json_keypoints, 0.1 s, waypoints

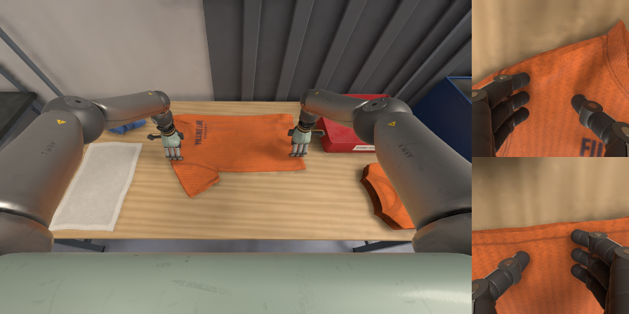R 655 -281 828, 0 0 -100, -100 -1 0, 47, tips 0 -33 145, 23 32 147, 0 32 147, -23 31 147. L 637 275 827, 0 0 -100, 100 -1 0, 47, tips 0 33 145, 23 -31 147, 0 -32 147, -23 -32 147. Base. Head 0 57. Camera 127 0 1580, 54 0 -84, 0 -100 0
{"right": {"points": [655.8, -281.9, 947.5, 689.1, -281.2, 827.4, 621.9, -281.6, 827.6], "thumb": [0.0, -33.3, 144.9], "index": [23.0, 31.5, 146.8], "middle": [0.0, 31.6, 146.7], "ring": [-23.0, 31.4, 146.8]}, "left": {"points": [637.3, 275.3, 947.5, 670.7, 275.1, 827.4, 603.3, 275.4, 827.6], "thumb": [0.0, 33.4, 144.9], "index": [23.0, -31.5, 147.1], "middle": [0.0, -31.7, 146.7], "ring": [-23.0, -32.1, 146.6]}, "base": [0.0, 0.0, 0.000], "head": [0.000, 1.000]}

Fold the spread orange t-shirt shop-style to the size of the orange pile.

{"right": {"points": [655.5, -281.9, 944.2, 689.4, -281.3, 824.3, 622.5, -281.6, 824.0], "thumb": [0.0, -34.0, 144.9], "index": [23.0, 31.9, 146.7], "middle": [0.0, 31.3, 146.5], "ring": [-23.0, 31.7, 146.9]}, "left": {"points": [637.4, 275.3, 943.4, 671.5, 275.0, 823.4, 603.4, 275.5, 823.4], "thumb": [0.0, 33.2, 144.9], "index": [23.0, -31.3, 147.1], "middle": [0.0, -32.5, 146.4], "ring": [-23.0, -31.8, 146.7]}, "base": [-0.2, 0.0, 0.000], "head": [-0.007, 0.999]}
